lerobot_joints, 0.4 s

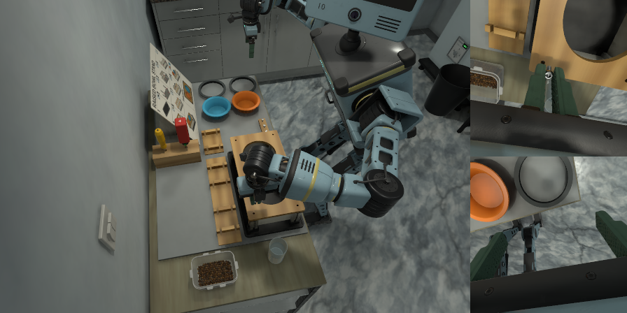R joints 126 67 -78 119 -76 106 -126, 415 -326 1054, 1 0 -100, 0 -100 0, 110. L joints 140 66 -105 93 99 -96 -60, 502 440 1021, 0 0 -100, -100 -8 0, 10. Torso joints 405. Base. Camera 600 867 1858, -5 -59 -81, -99 11 -2
{"right_j1.pos": 126.1, "right_j2.pos": 67.0, "right_j3.pos": -77.5, "right_j4.pos": 118.6, "right_j5.pos": -76.5, "right_j6.pos": 106.1, "right_j7.pos": -126.1, "right_grip.pos": 100, "left_j1.pos": 139.9, "left_j2.pos": 66.4, "left_j3.pos": -104.8, "left_j4.pos": 92.7, "left_j5.pos": 99.4, "left_j6.pos": -95.9, "left_j7.pos": -60.0, "left_grip.pos": 9, "t1.pos": 404.6, "forward.pos": 0.0, "left.pos": 0.0, "turn_left.pos": 0.0}

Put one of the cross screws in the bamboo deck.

{"right_j1.pos": 126.2, "right_j2.pos": 66.9, "right_j3.pos": -77.5, "right_j4.pos": 118.6, "right_j5.pos": -76.4, "right_j6.pos": 106.1, "right_j7.pos": -126.1, "right_grip.pos": 100, "left_j1.pos": 136.9, "left_j2.pos": 67.2, "left_j3.pos": -105.8, "left_j4.pos": 91.4, "left_j5.pos": 97.3, "left_j6.pos": -92.4, "left_j7.pos": -62.2, "left_grip.pos": 0, "t1.pos": 404.2, "forward.pos": 0.0, "left.pos": 0.0, "turn_left.pos": 0.0}
